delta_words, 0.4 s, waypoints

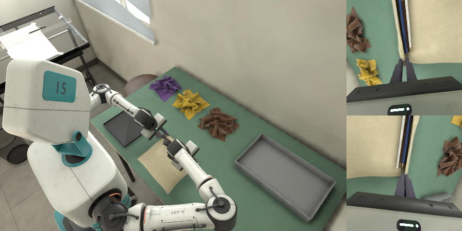R 29 986 535, 29 92 27, 69 -39 61, 2. L -118 986 703, 29 92 27, -69 39 -61, 12. Base. Camera 1025, -6 76 65, 100 7 0

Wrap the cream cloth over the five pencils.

R left 6 near 6 tipaway 2 tipright 2 open 1 L left 6 near 6 tipaway 2 tipright 2 close 3 B500500500
